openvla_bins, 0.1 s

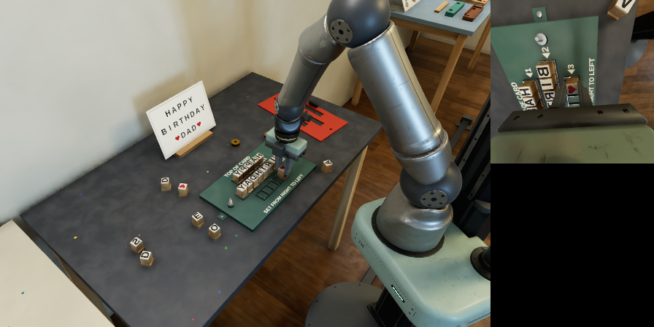R 114 14 1094, 0 74 68, 77 43 -46, 21. Base. Camera 786, 0 -74 -68

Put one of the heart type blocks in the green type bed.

128 129 129 128 128 128 0 128 128 128
